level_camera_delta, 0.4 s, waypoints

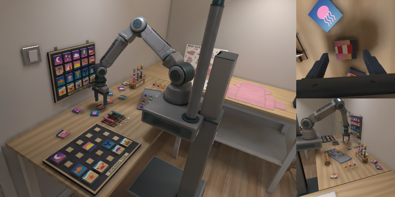R -252 687 1152, 0 100 0, -80 0 60, 70. Base. Camera 1536, 5 48 87, 100 -9 0

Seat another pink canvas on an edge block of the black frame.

R499534499500499500500 B500500500
